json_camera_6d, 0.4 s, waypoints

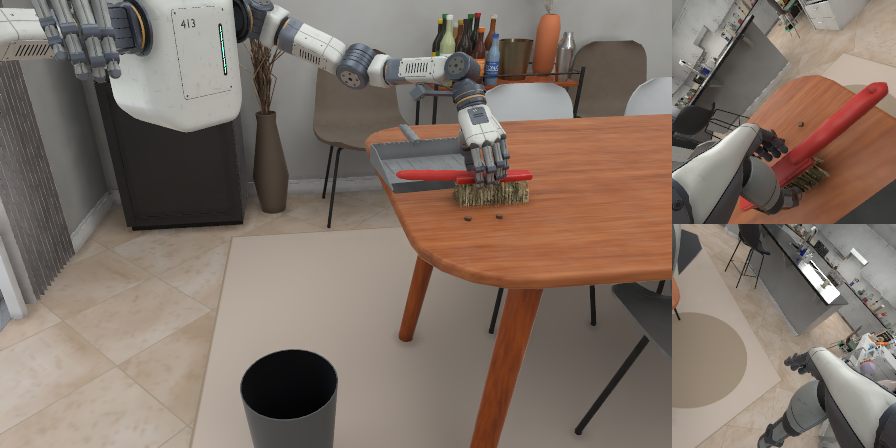R -288 -195 602, 1 89 45, 57 36 -74, 96, tips 15 -12 123, 21 106 124, 4 106 125, -13 107 122, -28 104 102. L 287 -99 1026, 16 88 46, -10 -45 89, 52, tips 15 -14 124, 21 -80 125, 4 -81 125, -12 -83 122, -28 -84 109. Camera 1190, -2 -90 -44
{"right": {"position": [-0.288, -0.195, 0.602], "rotation": [0.824, -0.264, 0.501, 0.566, 0.362, -0.741], "gripper": 0.096, "thumb": [0.015, -0.012, 0.123], "index": [0.021, 0.106, 0.124], "middle": [0.004, 0.106, 0.125], "ring": [-0.013, 0.107, 0.122], "little": [-0.028, 0.104, 0.102]}, "left": {"position": [0.287, -0.099, 1.026], "rotation": [-0.982, 0.188, -0.013, -0.097, -0.446, 0.890], "gripper": 0.052, "thumb": [0.015, -0.014, 0.124], "index": [0.021, -0.080, 0.125], "middle": [0.004, -0.081, 0.125], "ring": [-0.012, -0.083, 0.122], "little": [-0.028, -0.084, 0.109]}}

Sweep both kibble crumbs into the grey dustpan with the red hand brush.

{"right": {"position": [-0.288, -0.195, 0.603], "rotation": [0.819, -0.270, 0.507, 0.574, 0.361, -0.735], "gripper": 0.096, "thumb": [0.015, -0.012, 0.123], "index": [0.021, 0.106, 0.124], "middle": [0.004, 0.106, 0.125], "ring": [-0.013, 0.107, 0.122], "little": [-0.028, 0.104, 0.102]}, "left": {"position": [0.286, -0.100, 1.025], "rotation": [-0.983, 0.184, -0.006, -0.089, -0.446, 0.891], "gripper": 0.047, "thumb": [0.015, -0.016, 0.124], "index": [0.021, -0.079, 0.125], "middle": [0.004, -0.079, 0.125], "ring": [-0.012, -0.080, 0.122], "little": [-0.028, -0.081, 0.109]}}
